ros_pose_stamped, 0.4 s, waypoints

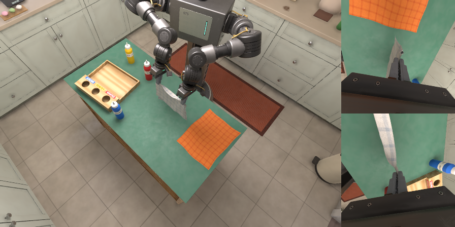R 563 -28 210, 19 -7 -98, 93 -29 21, 3. L 623 161 210, 20 -6 -98, 93 -30 21, 3. Base. Camera 1132 336 1093, -41 -21 -89, -45 89 1
right_pose: {position: {x: 0.5633, y: -0.0283, z: 0.2099}, orientation: {x: 0.802, y: 0.588, z: 0.059, w: 0.086}}
right_gripper: {position: 0.0026}
left_pose: {position: {x: 0.6226, y: 0.1615, z: 0.2105}, orientation: {x: 0.803, y: 0.587, z: 0.060, w: 0.084}}
left_gripper: {position: 0.0027}
base: {forward: 0.0000, left: 0.0000, turn_left: 0.000}

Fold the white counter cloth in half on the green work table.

right_pose: {position: {x: 0.5711, y: -0.0311, z: 0.1820}, orientation: {x: 0.802, y: 0.588, z: 0.059, w: 0.085}}
right_gripper: {position: 0.0000}
left_pose: {position: {x: 0.6294, y: 0.1594, z: 0.1826}, orientation: {x: 0.803, y: 0.587, z: 0.060, w: 0.084}}
left_gripper: {position: 0.0055}
base: {forward: -0.0002, left: 0.0000, turn_left: 0.000}
